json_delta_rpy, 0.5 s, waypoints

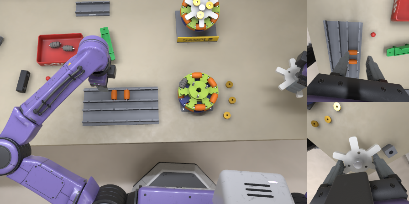R 482 -309 167, 0 0 -100, 91 -42 0, 82. L 460 309 114, 1 2 -100, 100 -7 1, 47. Base. Camera 142 132 963, 29 1 -96, 5 -100 0

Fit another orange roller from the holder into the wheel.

{"right": {"position": {"x": 0.2, "y": 0.1, "z": 0.3}, "grip": 0.79}, "left": {"position": {"x": -16.6, "y": -20.2, "z": -60.5}, "rotation": {"roll": -1.5, "pitch": 1.0, "yaw": 7.7}}, "base": {"forward": 0.1, "left": 0.0, "turn_left": 0.0}}
